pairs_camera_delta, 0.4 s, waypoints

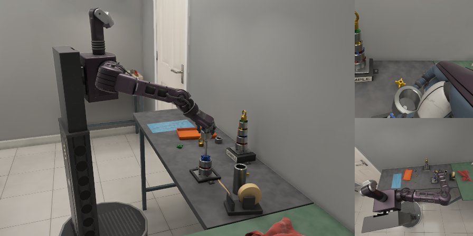R 120 57 1237, 11 75 65, 94 12 -31, 27, tips 13 11 104, 12 63 105, 6 38 52, -8 36 47, -19 35 42. Base. Camera 1478, 1 -94 -34

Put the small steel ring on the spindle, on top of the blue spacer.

position x=+2 y=+25 z=+9 rotation rx=-0.1 ry=-0.1 rz=-0.1 grip=-16 thumb thumb_x=+2 thumb_y=+24 thumb_z=-5 index index_x=+4 index_y=-23 index_z=-6 middle middle_x=+0 middle_y=-1 middle_z=+1 ring ring_x=+0 ring_y=-1 ring_z=+1 little little_x=+0 little_y=+0 little_z=+0 | base forward=+0 left=+1 turn_left=+0.0
